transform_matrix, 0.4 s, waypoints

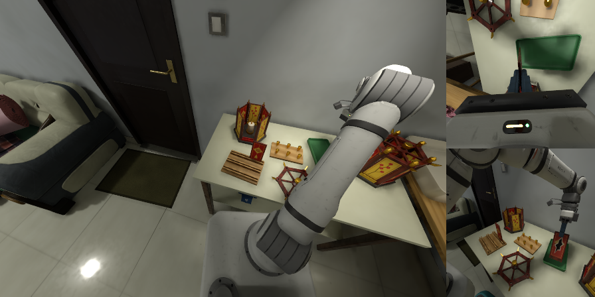R 503 -393 186, -32 0 -95, 95 -3 -32, 4. Base. Camera -1 154 706, 62 3 -79, 5 -100 0
matrix: 0.030 0.946 -0.324 0.503 1.000 -0.030 0.005 -0.393 -0.005 -0.324 -0.946 0.186; gripper: 0.004
base: 0.000 0.000 0.000

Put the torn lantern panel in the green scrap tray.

matrix: 0.043 0.945 -0.323 0.493 0.999 -0.043 0.008 -0.392 -0.006 -0.323 -0.946 0.156; gripper: 0.000
